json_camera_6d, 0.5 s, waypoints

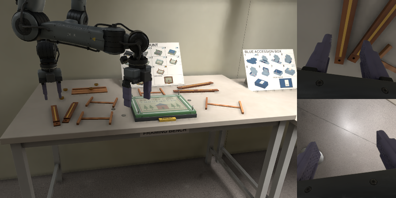R -40 1 847, -2 93 37, 65 -27 71, 94. L -438 -14 1054, -2 93 37, 91 -13 39, 48. Base. Camera 485, 3 -93 -37
{"right": {"position": [-0.040, 0.001, 0.847], "rotation": [-0.763, -0.254, 0.595, 0.647, -0.268, 0.714], "gripper": 0.094}, "left": {"position": [-0.438, -0.014, 1.054], "rotation": [-0.413, -0.346, 0.842, 0.911, -0.134, 0.391], "gripper": 0.048}, "base": [0.000, 0.000, 0.000]}

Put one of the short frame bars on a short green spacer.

{"right": {"position": [-0.040, 0.001, 0.847], "rotation": [-0.762, -0.253, 0.596, 0.647, -0.268, 0.714], "gripper": 0.094}, "left": {"position": [-0.442, 0.064, 1.083], "rotation": [-0.412, -0.341, 0.845, 0.911, -0.128, 0.392], "gripper": 0.048}, "base": [0.000, 0.000, 0.000]}
